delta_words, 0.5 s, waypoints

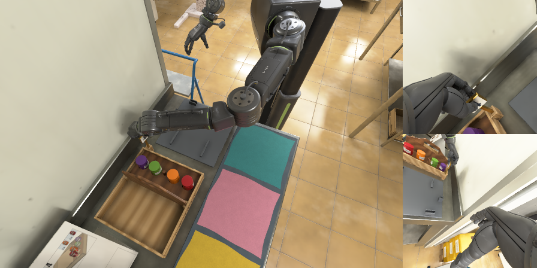R -39 635 867, 0 100 0, -90 0 -43, 81, tips 13 -10 103, 18 89 104, 3 90 105, -11 90 102, -24 88 86. L -262 716 438, -4 100 0, 88 3 -48, 3, tips 12 -31 104, 20 -46 105, 5 -46 105, -9 -36 47, -18 -35 43. Base. Camera 857, -3 85 52, 100 3 0

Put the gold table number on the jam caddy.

R right 0 L right 1 down 8 close 3t502481492i498508497m499511494r500500500l500500500 B500500500
